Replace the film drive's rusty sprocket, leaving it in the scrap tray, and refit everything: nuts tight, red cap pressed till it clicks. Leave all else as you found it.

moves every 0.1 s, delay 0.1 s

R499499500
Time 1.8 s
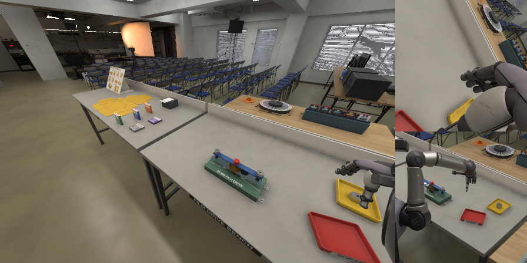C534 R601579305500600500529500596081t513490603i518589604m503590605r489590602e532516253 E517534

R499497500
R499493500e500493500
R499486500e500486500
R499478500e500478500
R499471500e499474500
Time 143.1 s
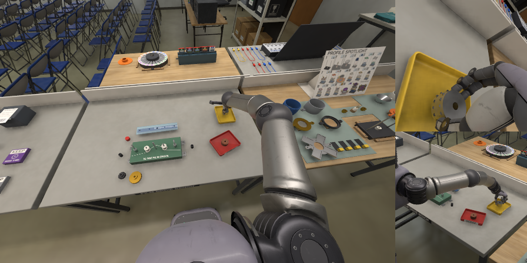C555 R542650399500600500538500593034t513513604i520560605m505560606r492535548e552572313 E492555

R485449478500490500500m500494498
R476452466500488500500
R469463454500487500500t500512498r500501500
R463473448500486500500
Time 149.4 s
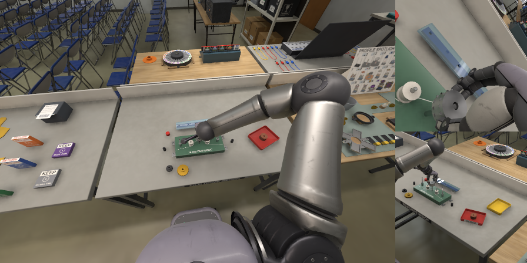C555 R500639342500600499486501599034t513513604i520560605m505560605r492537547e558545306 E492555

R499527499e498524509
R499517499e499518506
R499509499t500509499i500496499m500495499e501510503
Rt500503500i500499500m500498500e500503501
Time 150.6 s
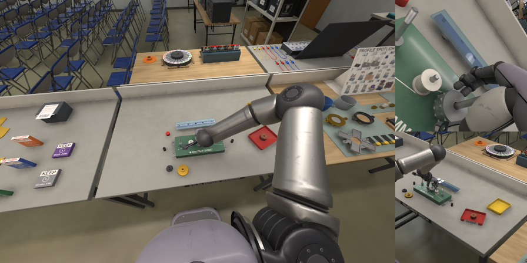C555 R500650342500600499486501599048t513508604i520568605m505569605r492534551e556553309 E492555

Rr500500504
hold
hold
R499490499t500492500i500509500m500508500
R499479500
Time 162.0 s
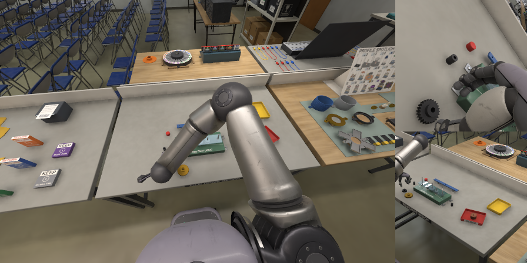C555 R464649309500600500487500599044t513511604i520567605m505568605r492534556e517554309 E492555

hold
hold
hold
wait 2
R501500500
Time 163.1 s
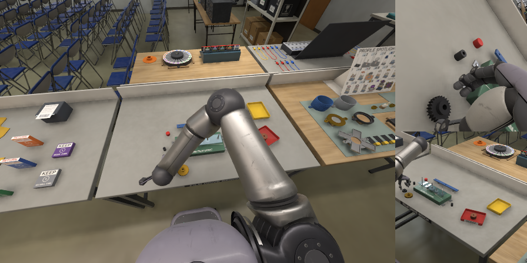C555 R463653309500600500487500599044t513511604i520567605m505568605r492534556e515557310 E492555

R500521500t500505500i500495500m500495500
Rt500505500i500495500
Rt500505500i500495500m500495500
Rt500504500i500495500m500495500
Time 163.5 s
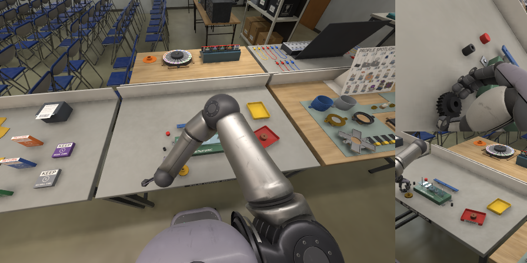C555 R463659309500600500487500599035t513516605i520562605m505563605r492534556e513561310 E492555

Rt500504500i500495500
Rt500504500i500495500m500495500
Rt500499500i500499500m500495500
Rt500501500i500499500m499500500
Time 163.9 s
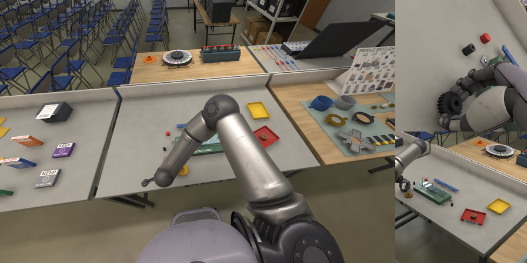C555 R463659309500600500487500599027t513518605i520558606m505558605r492534556e513561310 E492555

Rt500506498i499497499m500500499r500500499
Rt500508498r500500497
Rt500506499m500499499
Rm500498500
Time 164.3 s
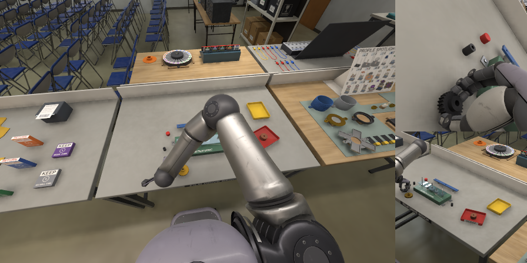C555 R463659309500600500487500599026t512519604i520558605m505559605r492534554e513561310 E492555

Rt501504500r500500498
Rt501505500m500497500
Rr500501498
Rt501506499
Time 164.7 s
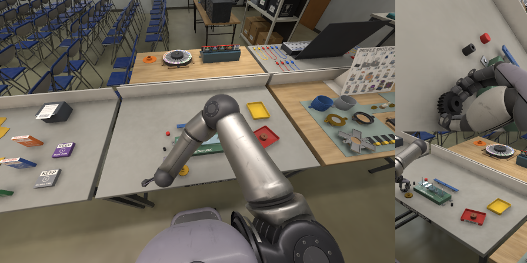C555 R463659309500600500487500599027t512519605i520558605m505558605r492534552e513561310 E492555

R500491499i500496499
R500474500r500500499
R502455501m500498499
R504441502
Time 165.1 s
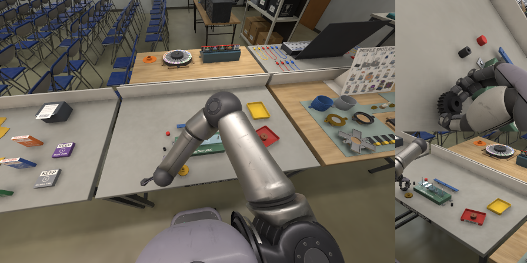C555 R464655309500600500487500599026t513519605i520557605m505558605r492535550e514559310 E492555

R511436507500499500500e535453493
R520438514t500507498e547455492
R533451523m500497499r500501499e557465493
R545470532t501508498
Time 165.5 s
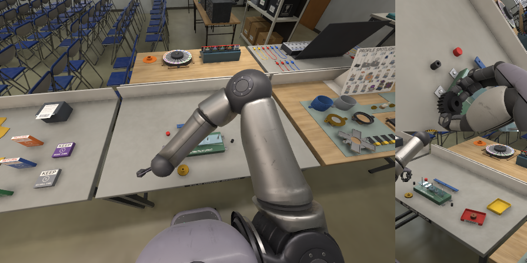C555 R468635313500600500486500599026t512519604i520557605m505558605r492535550e524544308 E492555

R554486538r500501499
R558496541t501507499r500500499
R559499542
R560499542
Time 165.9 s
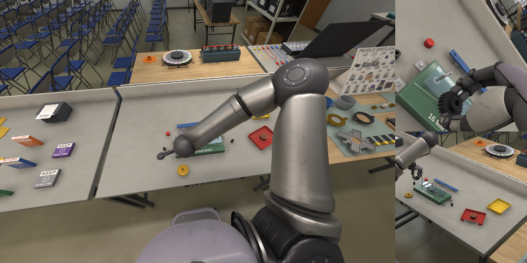C555 R485630325500600500486500599026t512519604i520558605m505558605r492536549e544538306 E492555

R559502541e555505484
R558506541e550509485
R549514535e537514491
R535525524e522519499
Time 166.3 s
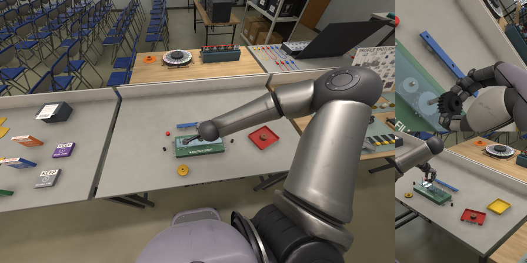C555 R504631339499600500486500599026t512519604i520558605m505558605r492536548e563539301 E492555

R520527513e510519505
R508519506e503514505
hold
hold
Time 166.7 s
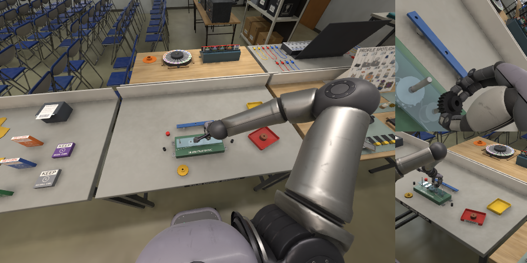C555 R511638344500600500486500599026t512519604i520558605m505558605r492536548e568545301 E492555

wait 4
R498499499
hold
hold
hold
R499500498
R500502498
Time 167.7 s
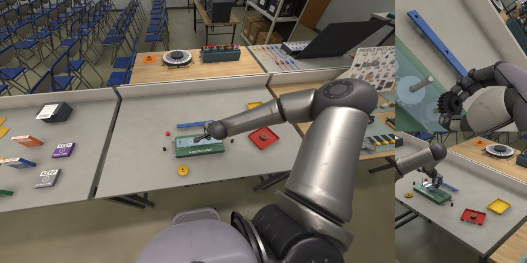C555 R511639344500600500486500599026t512519604i520558605m505558605r492536548e568545301 E492555

R500505498
R500507498500500499500
R499506499
hold
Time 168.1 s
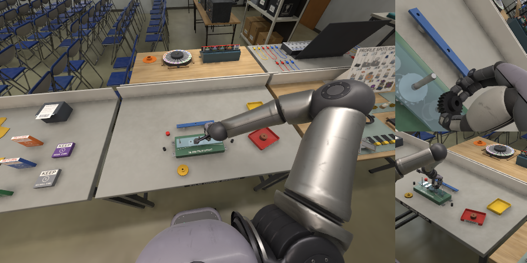C555 R511640343500600500486500599026t512519604i520558605m505558605r492536548e568546302 E492555

hold
hold
hold
R499506499
R499512499
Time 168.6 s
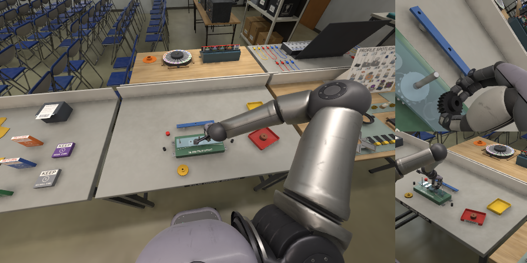C555 R511641343500600500486500599026t512519604i520558605m505558605r492536548e568547302 E492555

R499512499
Rt501505499
Rt500502500i500499500m500499500
Rt500499500i500501500m500501500
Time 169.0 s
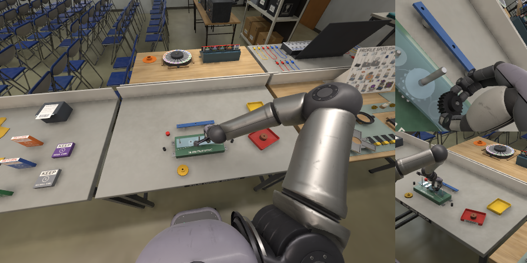C555 R511645343500600500486500599026t512519604i520558605m505558605r492536548e567549303 E492555

Rt500498500i500502500m500502500
Rt500497500i500504500m500504500
Rt500496500i500505500m500505500
Ri500505500m500505500r500499503
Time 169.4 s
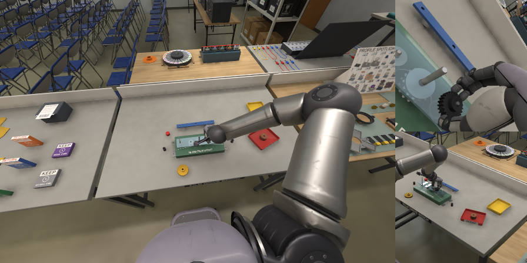C555 R511645343500600500486500599032t512517604i520561605m505561605r492536548e567549304 E492555

Rr500499504
Rr500499505
Rm500501500r500499504
Rr500499503
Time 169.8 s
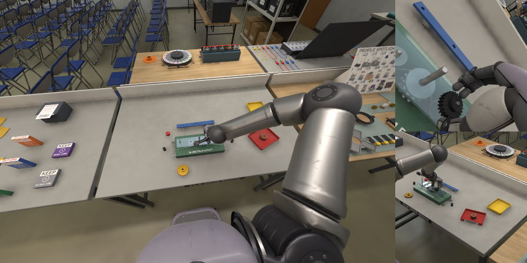C555 R511645343501600500486500599038t512514604i520565605m505565605r492534553e567549304 E492555

hold
hold
R500492500t501492500i500508500m500508500
R499484499t501485500i500515500m500515500
R495471494
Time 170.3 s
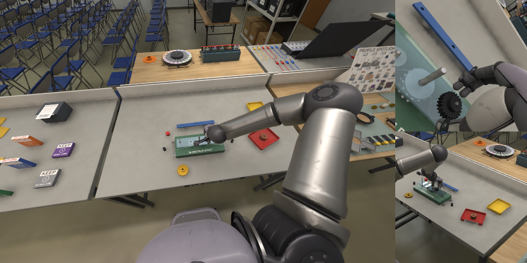C555 R511644343501600500486500599046t512511605i520569605m505569605r492533555e567549303 E492555

R488462486t500491500e502475487
R478462474
R469468463
R462479455
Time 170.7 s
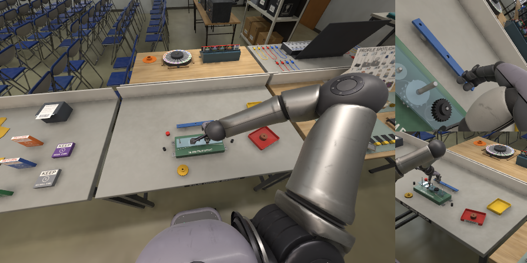C555 R507633338500600500486500599068t513499605i520579605m505580605r492533555e567542300 E492555

R459488452
R458497450
R458506450
R460518453e448514521
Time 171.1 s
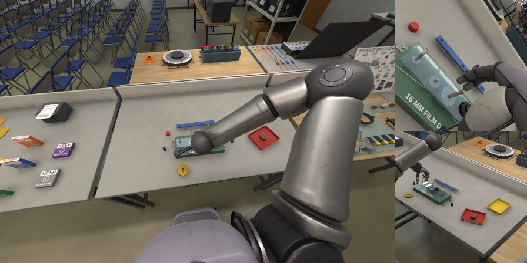C555 R494629323501600500486500599069t513499605i520579605m505580605r492533555e557537302 E492555

R463530457500500501500
R470542465
R478549474
R486550484
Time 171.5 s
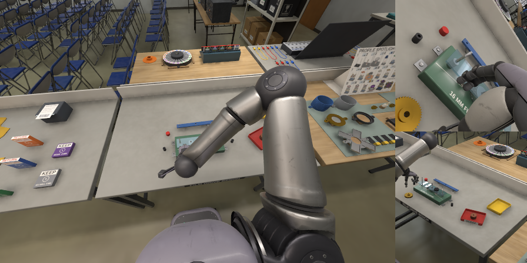C555 R483639310500600500486500599069t513499605i520579605m505580605r492533555e540543309 E492555

R492544491
R496530495
hold
hold
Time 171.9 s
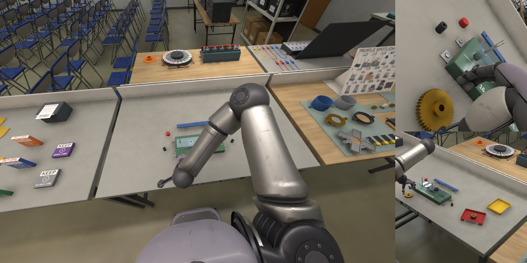C555 R480652307500600500486500599069t513499605i520579605m505580605r492533555e529555312 E492555

hold
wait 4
R501500500
hold
hold
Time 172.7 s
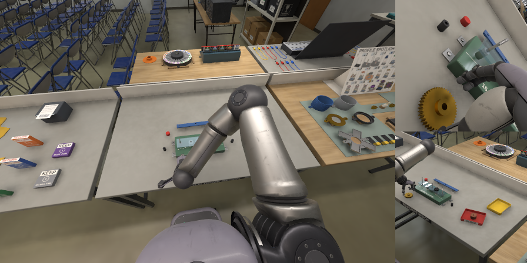C555 R480653307500600500486500599069t513499605i520579605m505580605r492533555e528556313 E492555

hold
hold
R499507500
R498514500
R498517499
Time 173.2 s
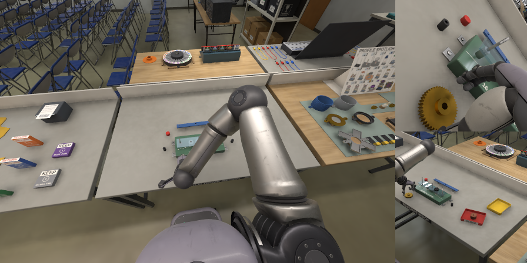C555 R480654307500600500486500599069t513499605i520579605m505580605r492533555e528557313 E492555

R498516499
hold
R499505499
hold
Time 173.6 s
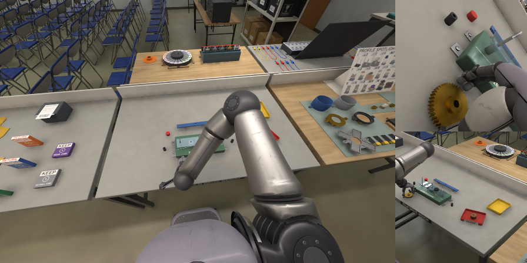C555 R480659307500600500486500599069t513499605i520579605m505580605r492533555e526561313 E492555

Rt500504500i500495500m500496500
Rm500495500
Rt500504500i500495500m500495500
Rt500504500i500495500m500495500
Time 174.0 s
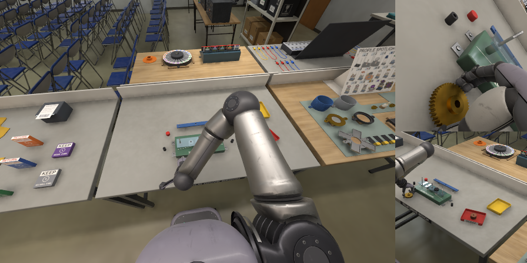C555 R480659307500600500486500599061t513502605i520575605m505576605r492533555e526561313 E492555

Rt500504500i500495500m500495500
Rt500504500i500495500m500495500
Rt500504500i500495500m500495500
Rt500504500i500499500m500495500
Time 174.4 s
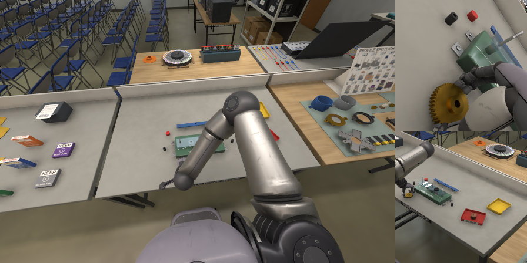C555 R480659307500600500486500599052t513506605i520570605m505570605r492533555e526561313 E492555

Rt500501500i499499500m500499500
Rt500506500i499497500m500498500r500500499
Rt500512500i499494500m500495499r500500498
Rt500513499i500493500m500494499
Rt500514499m500493499r500500497
Ri500493500
Ri499493499r500500498
Rt501513499r500500498
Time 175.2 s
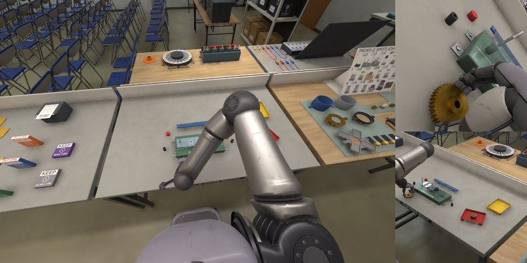C555 R480659307500600500486500599049t512508605i520569606m505569605r492534552e526561313 E492555

hold
Rr500500498
hold
R500491500e505494500
R501476501r500501499e511483498
R502459505e519467495
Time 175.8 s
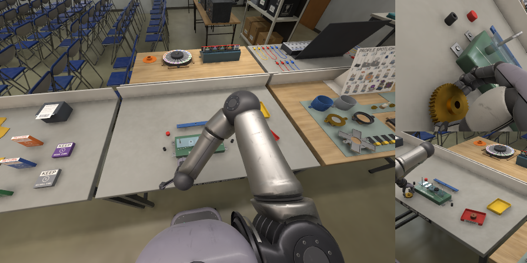C555 R480658307500600500486500599049t513508605i520569605m505569605r492534549e526561313 E492555

R505445509e528454490
R510440517e538450485
R516443527r500501499
R522454538
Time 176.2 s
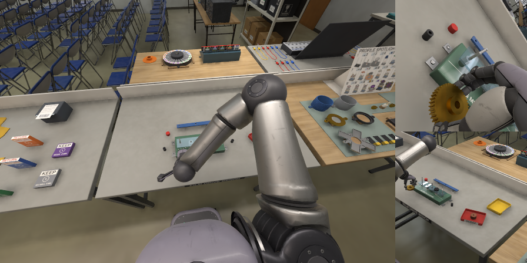C555 R482642311500600500486500599049t513508605i520569605m505569605r492535548e535549311 E492555

R527468548
R531482554
R533492557
R531499554
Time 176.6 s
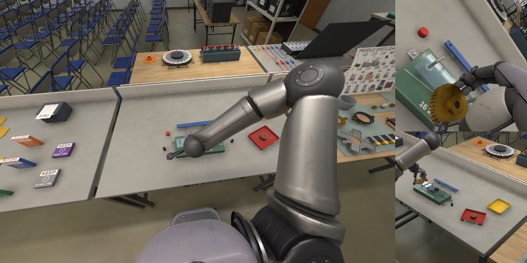C555 R491632326500600500486500599049t513508605i520569605m505569605r492535547e550539305 E492555

R526504546
R519505533e515507499
R511504518e509507501
hold
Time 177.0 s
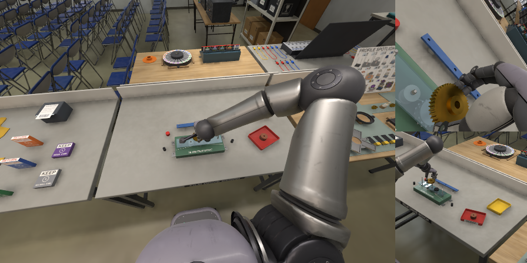C555 R499633341500600500486500599049t513508605i520569605m505569605r492535547e558540303 E492555

R501499502
hold
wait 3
R498499498
hold
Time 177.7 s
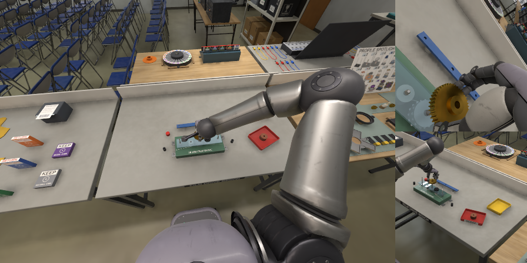C555 R500633342500600500486500599049t513508605i520569605m505569605r492535547e560541303 E492555

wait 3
R499499499
R499501499
R499504500
R499507500
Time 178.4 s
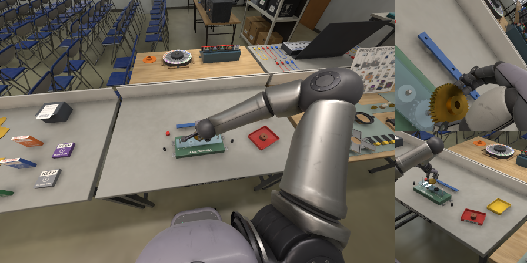C555 R500634342500600500486500599049t513508605i520569605m505569605r492535547e559541303 E492555

R499506499
hold
hold
hold
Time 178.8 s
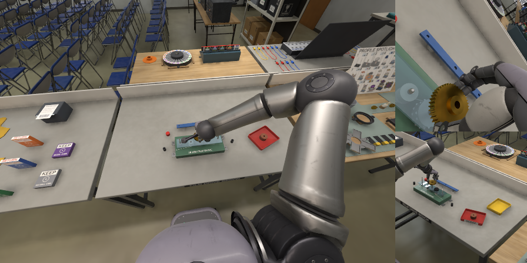C555 R500636342500600500486500599049t513508605i520569605m505569605r492535547e559543304 E492555

hold
R499509499
R499519499
R500524499
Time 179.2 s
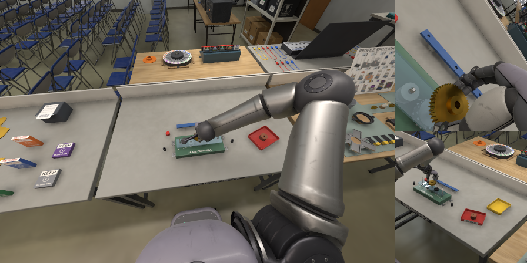C555 R500637342500600500486500599049t513508605i520569605m505569605r492535547e559543305 E492555

R499522500500499500500
R499515499
R499508499t501510499i500495500m500495499r500501499
Rt500503500i500498500m500498500r500501500
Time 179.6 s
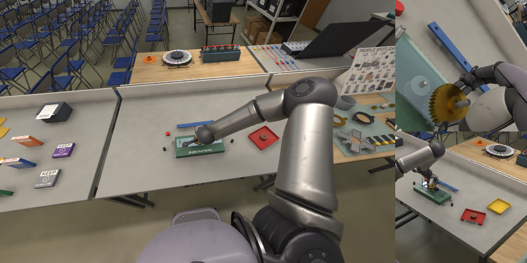C555 R500644342500600500485500599049t513508605i520569605m505569605r492535547e557548307 E492555

Rt500499500i500501500m500501500r500499500
Rt500498500i500502500m500502500r500499501
Rt500497500i500504500m500504500
Rt500496500i500505500m500505500
Rt500495500i500507500m500506500r500499503
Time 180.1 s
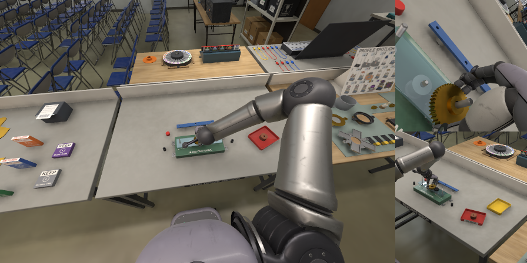C555 R500645342500600500485500599055t512505605i520572605m505572605r492535548e557549308 E492555

Rt500497500r500499505
Rr500499505
Rr500500505
Rr500500503
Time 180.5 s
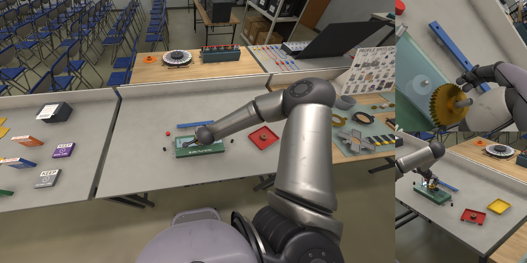C555 R500645342500600500485500599064t512501605i520578605m505577605r492534553e557549308 E492555

hold
hold
R500493499r500500501
R497486499t500503500i500496500m500496500
R481483497t500511500i500488500m500488500e488492500
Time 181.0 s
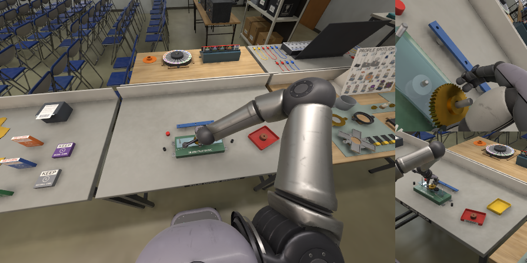C555 R500644342500600500485500599064t512501605i520578605m505577605r492534555e557548307 E492555

R461485494t500511500m500488500e471494505
R442490492t500511500i500488500m500488500e453498509
R431495490500501499500t500510500i500495500m500494500e443505511
R426498489t500504500i500495500m500495500e437507508
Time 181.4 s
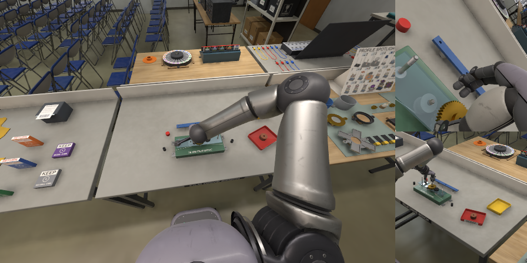C555 R490640341500600500485500599042t512511605i520566605m505565606r492534556e550546308 E492555

R426501488t500503500i500496500e437512505
R428509488t500500499i500499500e438519502
R434518489t500506499i499497499m500496499r500500499
R450530491t500503500i500499500m500499500r499500500
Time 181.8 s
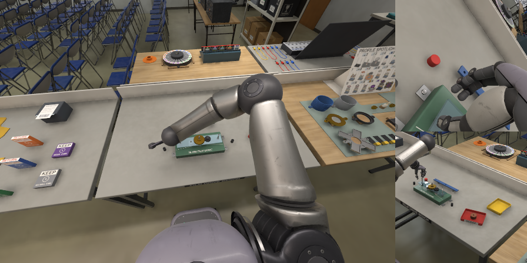C555 R467640338501600500486500599031t513516605i520560605m505560606r492534556e530549311 E492555

R468535494t500503500i500497500m500498500
R484528497t500499500i500501500m500501500
Rt500499500i500501500
Ri500501500r501500500
